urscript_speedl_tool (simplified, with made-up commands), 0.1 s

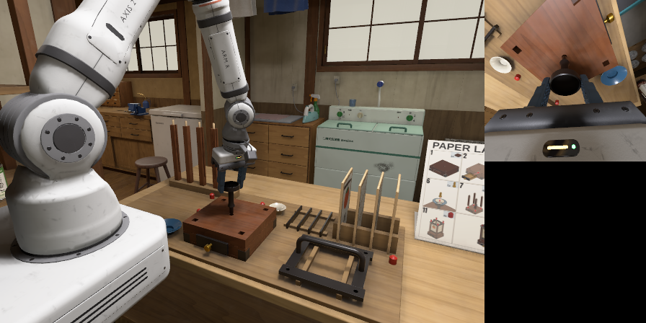R -38 316 773, -13 97 22, -86 0 -51, 51. Base. Camera 482, 0 30 95, 100 2 0

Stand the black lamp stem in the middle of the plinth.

speedl(in_tool([-0.001, 0.003, 0.027, 0.00, 0.00, 0.00]), a=5)
rq_move(160)
set_base([0.000, 0.000, 0.00])
